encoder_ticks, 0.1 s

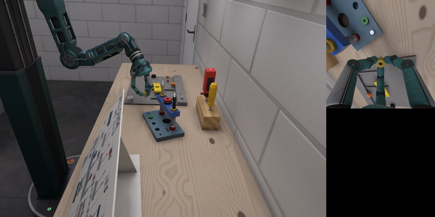R joints 4 4 112 -28 -76 -139, 472 -84 94, 16 -4 -99, -68 72 -14, 18, tips 0 -17 153, 15 9 152, -15 9 152. Torso joints 791. Base. Camera 499 -1008 547, 6 86 -51, 100 -4 4
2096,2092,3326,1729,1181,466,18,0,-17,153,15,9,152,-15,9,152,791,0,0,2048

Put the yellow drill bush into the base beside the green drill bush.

2213,2122,3297,1799,1222,368,3,0,-5,148,2,1,145,-3,2,146,791,0,0,2048
